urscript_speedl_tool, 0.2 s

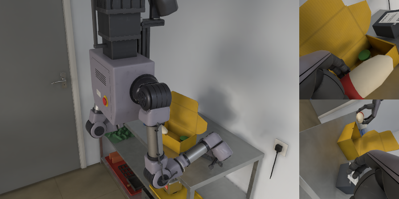R 363 885 1139, 44 84 33, -51 -7 85, 69, tips 15 5 124, 24 88 126, 5 89 125, -11 40 66, -27 38 59. L 67 881 1468, 3 100 2, -85 4 -52, 48, tips 16 -15 124, 23 -78 125, 5 -78 125, -14 -79 122, -34 -74 109. Base. Camera 1876, 1 43 90, 100 -2 0

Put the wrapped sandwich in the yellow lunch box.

speedl(in_tool([0.000, 0.000, 0.000, 0.00, 0.00, 0.00]), a=5) # right
rq_move(72) # right
set_thumb([0.000, 0.000, 0.000]) # right
set_index([0.000, 0.000, 0.000]) # right
set_middle([0.000, 0.000, 0.000]) # right
set_ring([0.000, 0.000, 0.000]) # right
set_little([0.000, 0.000, 0.000]) # right
speedl(in_tool([0.034, -0.262, 0.008, 0.00, 0.00, 0.00]), a=5) # left
rq_move(168) # left
set_thumb([0.000, 0.000, 0.000]) # left
set_index([0.000, 0.000, 0.000]) # left
set_middle([0.000, 0.000, 0.000]) # left
set_ring([0.000, 0.000, 0.000]) # left
set_little([0.000, 0.000, 0.000]) # left
set_base([0.000, 0.000, 0.00])
